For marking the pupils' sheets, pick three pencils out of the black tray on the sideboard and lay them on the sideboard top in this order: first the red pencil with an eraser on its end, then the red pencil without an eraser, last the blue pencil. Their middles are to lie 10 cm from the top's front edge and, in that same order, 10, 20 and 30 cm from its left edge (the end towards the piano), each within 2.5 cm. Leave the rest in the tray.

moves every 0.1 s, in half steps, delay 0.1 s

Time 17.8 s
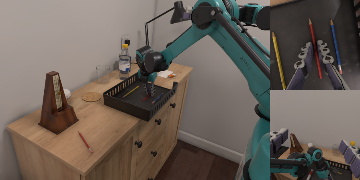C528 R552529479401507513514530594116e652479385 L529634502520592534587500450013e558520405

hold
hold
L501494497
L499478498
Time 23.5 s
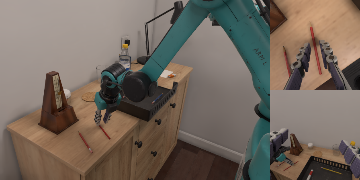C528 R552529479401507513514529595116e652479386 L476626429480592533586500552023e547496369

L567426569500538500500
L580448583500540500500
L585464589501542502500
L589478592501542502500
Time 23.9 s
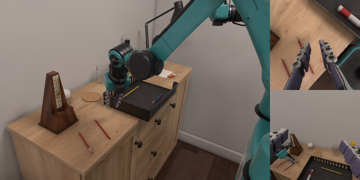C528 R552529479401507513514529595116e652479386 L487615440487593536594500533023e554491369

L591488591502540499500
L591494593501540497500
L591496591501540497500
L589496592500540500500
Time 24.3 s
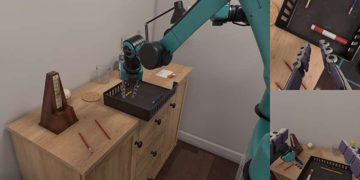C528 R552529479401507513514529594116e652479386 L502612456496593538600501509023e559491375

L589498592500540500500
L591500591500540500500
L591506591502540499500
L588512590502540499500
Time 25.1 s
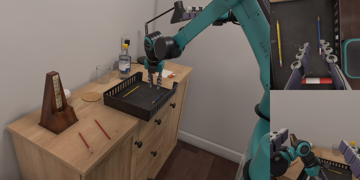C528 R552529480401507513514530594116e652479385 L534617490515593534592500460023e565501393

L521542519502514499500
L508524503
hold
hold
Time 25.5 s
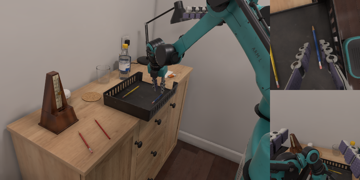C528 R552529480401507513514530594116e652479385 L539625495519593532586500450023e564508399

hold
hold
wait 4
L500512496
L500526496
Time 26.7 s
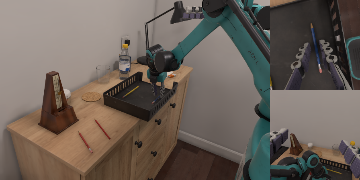C528 R552529480401507513514530594116e652479386 L539632495519593532586500450023e563512401

hold
hold
hold
L501498497500500500490
L501498497500500500490
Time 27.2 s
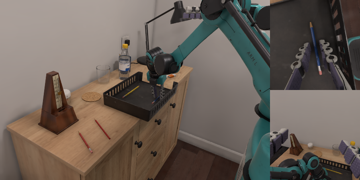C528 R552529479401507513514530594116e652479385 L539634495519593532586500450023e562513402

L501498497500500500490
L499496498500500500487
hold
hold
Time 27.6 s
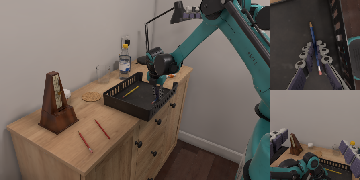C528 R552529479401507513514530594116e652479386 L539634494519593532586500450007e562513402

L501494497
L501478497
L501456497
L501426497
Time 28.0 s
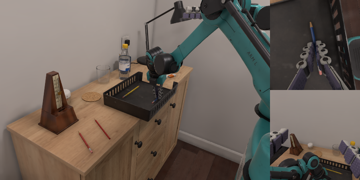C528 R552529480401507513514530594116e652479386 L539633494519593532586500450006e562513402

L501406497
L501404497
L501420497
L502450499
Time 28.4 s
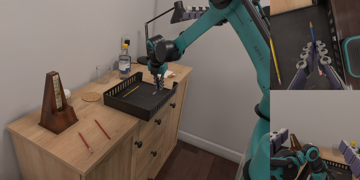C528 R552529479401507513514530594116e652479386 L539619494519593532586500450006e565505397

L502476499
hold
hold
hold
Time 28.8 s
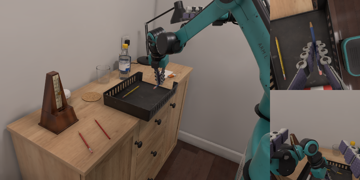C528 R552529480401507513514530594116e652479386 L539613495519593532586500450006e566502394

L485494480500490500500
L467494464500480500500
L445492445502468499500
L434490435500460500500
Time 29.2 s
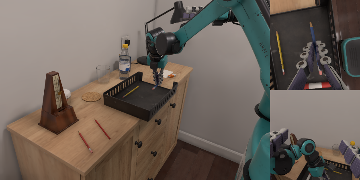C528 R552529480401507513514530594116e652479386 L534613490516593534591500459006e565499391

L429490429500456500500
L429490429498454501500
L426490427499454503500
L426490427499454503500
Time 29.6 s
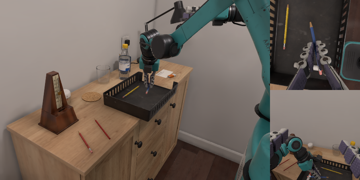C528 R552529479401507513514530594116e652479386 L521611477506593537599500486006e564495384

L426490427501456502500
L428490427500456500500
L428490427500456500500
L428490427498454501500
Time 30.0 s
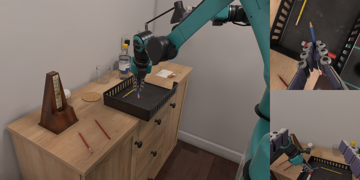C528 R552529479401507513514530594116e652479386 L507610465495593537599500514006e562491377

L427490429498454501500
L427492429498454501500
L427502429501456502500
L432518434501458502500
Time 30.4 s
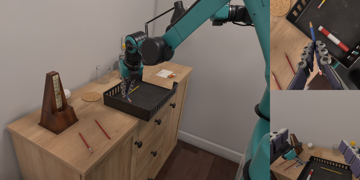C528 R552529479401507513514530595116e652479386 L496609454486593534593500538006e561490374

L444546448501466502500
L459570466498478501500
L478582484
L492580497
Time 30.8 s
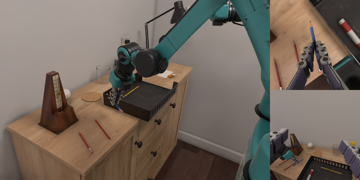C528 R552529479401507513514529594116e652479386 L486619445479593532584500555006e555493374

L502570505
L507558510
L509542509
L507528506
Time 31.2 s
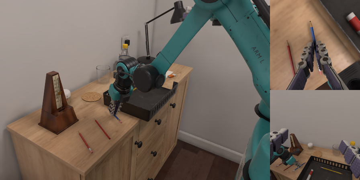C528 R552529479401507513514529594116e652479385 L486632446479593531583500555006e548501380

L503514503
L502504499
hold
hold
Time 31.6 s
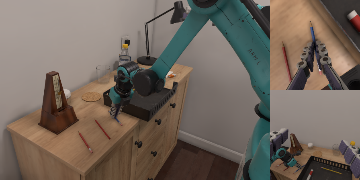C528 R552529479401507513514529594116e652479385 L486635447479593531583500555006e547504382

hold
L499496498500500500530
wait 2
L502498499
hold
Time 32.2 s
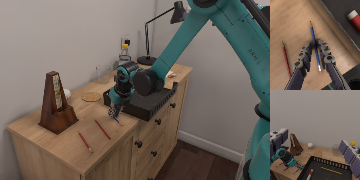C528 R552529479401507513514529594116e652479386 L486635447479593531583500555036e547504382

hold
L502492499
L501474497
L503452497
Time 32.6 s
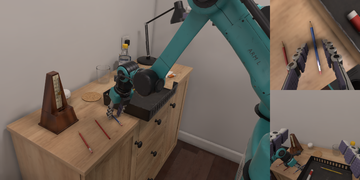C528 R552529479401507513514529594116e652479386 L486634447479593531583500555036e547503382

L510422489
L521400478
L536392462
L550398450
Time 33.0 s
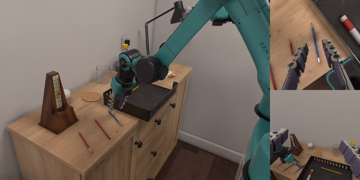C528 R552529479401507513514530594116e652479386 L488621445479593531583500555036e553496377

L563412435
L571426427
L572442425
L568454431
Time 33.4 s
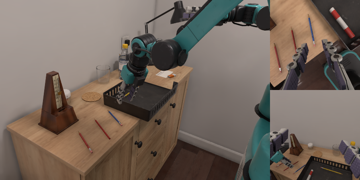C528 R552529479401507513514529595116e652479386 L499606434479593531583500555036e566483364

L555468445
L540476461
L523486477
hold
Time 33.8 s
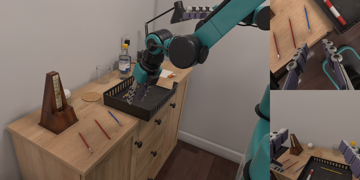C528 R552529479401507513514529595116e652479386 L509600425479593531583501555036e577477353

hold
hold
hold
hold
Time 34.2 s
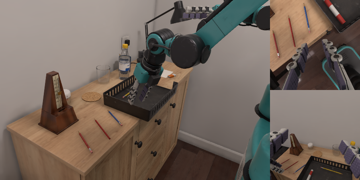C528 R552529479401507513514529594116e652479386 L509600424479593531583500555036e578477352

hold
L502498499
hold
hold
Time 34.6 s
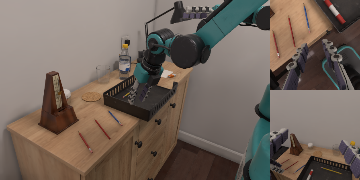C528 R552529479401507513514529594116e652479386 L509600424479593531583500555036e578477352

done
